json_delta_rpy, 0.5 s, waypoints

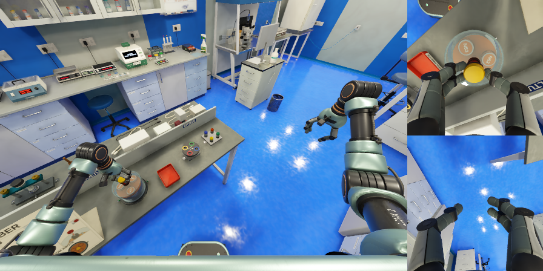R 564 -528 333, 8 -2 -100, 88 46 6, 45, tips 0 -31 146, 12 30 147, -12 31 147. L 421 406 161, 0 0 -100, -7 100 0, 29, tips 0 24 145, 12 -23 146, -12 -23 146. Base. Head 0 48. Camera 134 -1 808, 67 0 -75, 0 -100 0

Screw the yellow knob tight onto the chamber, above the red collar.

{"right": {"position": {"x": -0.6, "y": 0.0, "z": 0.3}, "rotation": {"roll": 0.0, "pitch": -0.1, "yaw": 0.0}, "thumb": {"thumb_x": 0.0, "thumb_y": 0.7, "thumb_z": 0.0}, "middle": {"middle_x": 0.0, "middle_y": -0.4, "middle_z": 0.0}}, "left": {"position": {"x": 1.0, "y": 0.5, "z": -0.4}, "rotation": {"roll": 0.2, "pitch": 0.2, "yaw": -44.2}, "grip": 0.12, "thumb": {"thumb_x": 0.0, "thumb_y": -8.6, "thumb_z": -2.5}, "index": {"index_x": 0.0, "index_y": 7.6, "index_z": -1.9}, "middle": {"middle_x": 0.0, "middle_y": 7.8, "middle_z": -2.0}}, "base": {"forward": 0.0, "left": 0.1, "turn_left": 0.0}, "head": {"pan": 0.2, "tilt": 0.0}}
